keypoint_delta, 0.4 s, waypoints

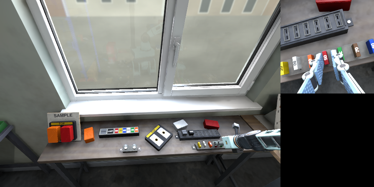R 489 724 434, -3 88 48, 100 0 6, 20. Base. Camera 777, 0 60 80, 100 0 0

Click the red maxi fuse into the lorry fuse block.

R499505500500501499500501499 B500500500
